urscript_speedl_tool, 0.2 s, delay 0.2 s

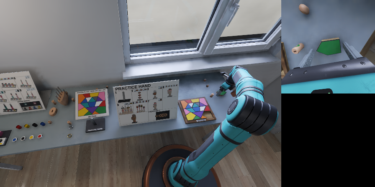R 675 872 635, 0 100 0, 83 0 56, 94. Camera 898, 1 82 58, 100 -1 0

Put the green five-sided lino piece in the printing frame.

speedl(in_tool([0.000, 0.000, 0.000, 0.00, 0.00, 0.00]), a=5)
rq_move(85)
